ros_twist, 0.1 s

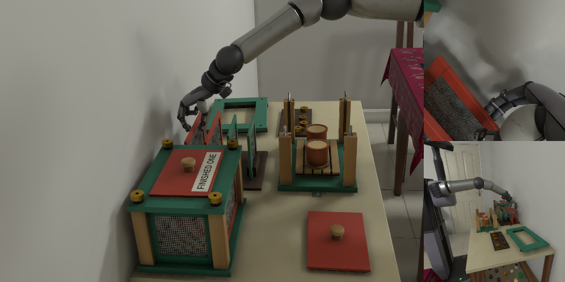R 702 -22 132, 4 0 -100, 100 5 4, 20, tips 13 23 105, 20 56 106, 6 55 106, -8 34 56. Base. Camera 395 1116 661, 20 -87 -44, -98 -18 -9

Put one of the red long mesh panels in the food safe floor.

twist: {linear: {x: 0.000, y: 0.000, z: 0.000}, angular: {x: 0.00, y: 0.00, z: 0.00}}
gripper: {position: 0.017}
thumb: {thumb_x: -0.001, thumb_y: 0.023, thumb_z: -0.004}
index: {index_x: 0.000, index_y: -0.030, index_z: 0.000}
middle: {middle_x: 0.000, middle_y: -0.025, middle_z: 0.000}
ring: {ring_x: 0.000, ring_y: 0.000, ring_z: 0.000}
cmd_vel: {linear: {x: 0.000, y: 0.000}, angular: {z: 0.00}}
